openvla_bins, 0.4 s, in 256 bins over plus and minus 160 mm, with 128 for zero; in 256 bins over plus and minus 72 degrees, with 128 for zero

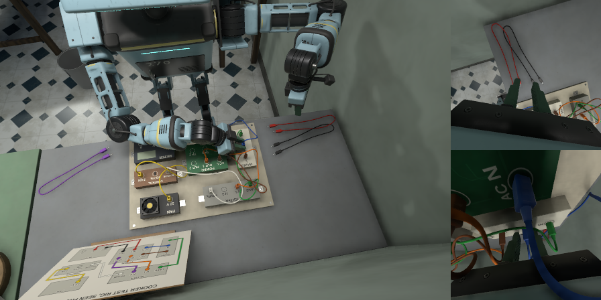R 65 -23 959, 71 18 68, -16 -90 41, 23. L 262 -147 848, 25 47 85, -35 86 -37, 25. Base. Camera 932, 0 -40 -91

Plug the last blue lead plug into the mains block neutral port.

121 125 119 128 128 128 58 128 128 128 128 128 128 58 128 128 128
